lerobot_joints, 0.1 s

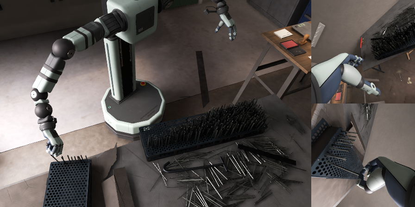R joints 139 72 -52 59 -46 1 -90, 335 -786 185, 22 -67 -71, 96 28 3, 0, tips 15 32 91, 16 44 92, 5 37 57, -8 35 51. L joints 152 41 48 113 60 -8 -23, 504 220 409, 0 0 -100, -100 0 0, 81, tips 13 10 103, 18 -89 104, 3 -89 105, -11 -90 102. Torso joints 623. Base. Camera 987 -880 1161, -42 49 -76, 73 68 4
{"right_j1.pos": 138.5, "right_j2.pos": 72.3, "right_j3.pos": -52.4, "right_j4.pos": 58.7, "right_j5.pos": -46.0, "right_j6.pos": 1.4, "right_j7.pos": -89.7, "right_grip.pos": 0, "right_thumb_x.pos": 14.5, "right_thumb_y.pos": 32.3, "right_thumb_z.pos": 90.7, "right_index_x.pos": 15.9, "right_index_y.pos": 44.2, "right_index_z.pos": 92.1, "right_middle_x.pos": 5.5, "right_middle_y.pos": 36.6, "right_middle_z.pos": 57.1, "right_ring_x.pos": -8.4, "right_ring_y.pos": 34.9, "right_ring_z.pos": 50.9, "left_j1.pos": 151.8, "left_j2.pos": 40.9, "left_j3.pos": 47.5, "left_j4.pos": 113.0, "left_j5.pos": 59.6, "left_j6.pos": -7.6, "left_j7.pos": -22.8, "left_grip.pos": 100, "left_thumb_x.pos": 12.6, "left_thumb_y.pos": 10.3, "left_thumb_z.pos": 103.3, "left_index_x.pos": 17.7, "left_index_y.pos": -89.0, "left_index_z.pos": 104.3, "left_middle_x.pos": 3.4, "left_middle_y.pos": -89.5, "left_middle_z.pos": 105.3, "left_ring_x.pos": -10.6, "left_ring_y.pos": -90.1, "left_ring_z.pos": 102.1, "t1.pos": 622.9, "forward.pos": 0.0, "left.pos": 0.0, "turn_left.pos": 0.0}

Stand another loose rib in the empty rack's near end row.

{"right_j1.pos": 138.7, "right_j2.pos": 73.0, "right_j3.pos": -52.0, "right_j4.pos": 58.3, "right_j5.pos": -46.3, "right_j6.pos": 1.4, "right_j7.pos": -89.3, "right_grip.pos": 0, "right_thumb_x.pos": 15.0, "right_thumb_y.pos": 34.3, "right_thumb_z.pos": 89.2, "right_index_x.pos": 16.3, "right_index_y.pos": 41.9, "right_index_z.pos": 90.9, "right_middle_x.pos": 5.4, "right_middle_y.pos": 36.6, "right_middle_z.pos": 57.3, "right_ring_x.pos": -8.4, "right_ring_y.pos": 34.9, "right_ring_z.pos": 51.0, "left_j1.pos": 151.8, "left_j2.pos": 40.9, "left_j3.pos": 47.5, "left_j4.pos": 113.0, "left_j5.pos": 59.6, "left_j6.pos": -7.6, "left_j7.pos": -22.8, "left_grip.pos": 100, "left_thumb_x.pos": 12.6, "left_thumb_y.pos": 10.3, "left_thumb_z.pos": 103.3, "left_index_x.pos": 17.7, "left_index_y.pos": -89.0, "left_index_z.pos": 104.3, "left_middle_x.pos": 3.4, "left_middle_y.pos": -89.5, "left_middle_z.pos": 105.3, "left_ring_x.pos": -10.6, "left_ring_y.pos": -90.1, "left_ring_z.pos": 102.1, "t1.pos": 622.9, "forward.pos": -0.1, "left.pos": -0.2, "turn_left.pos": 0.0}
